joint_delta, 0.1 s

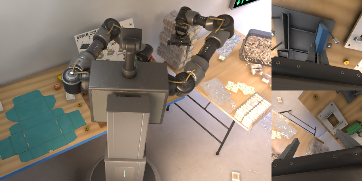R joints 117 39 -117 107 -75 18 155, 513 -304 252, 0 0 -100, 0 100 0, 110. L joints 97 -19 -117 96 -60 4 54, 375 -92 78, 0 0 -100, 50 -86 0, 9. Torso joints 744. Base. Camera -898 25 1557, 64 -4 -77, 0 -100 5

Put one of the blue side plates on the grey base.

R500499500499500500500500 L476503501488489483486491 B500500500
